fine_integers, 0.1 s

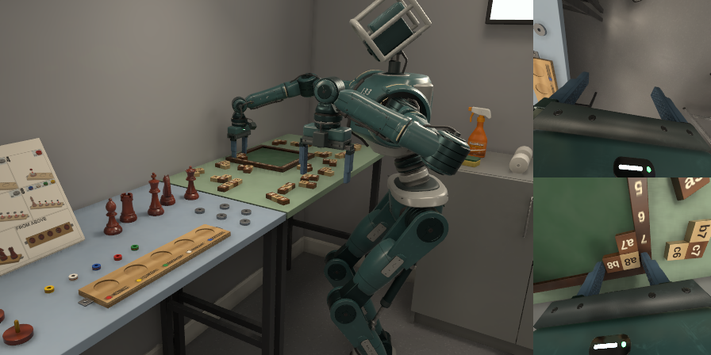R 574 -391 834, 0 -1 -100, 48 88 0, 64. L 266 439 1013, 0 1 -100, -86 50 0, 110. Base. Camera 353 1590 1373, 5 -95 -31, -100 -6 2
57421,-39114,83428,7774,30383,-85,6438,26562,43855,101276,-15649,27207,98,11000,0,0,0

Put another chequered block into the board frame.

57418,-39106,83721,7775,30386,-82,6438,26563,43857,101276,-15649,27207,99,11000,-9,-5,1
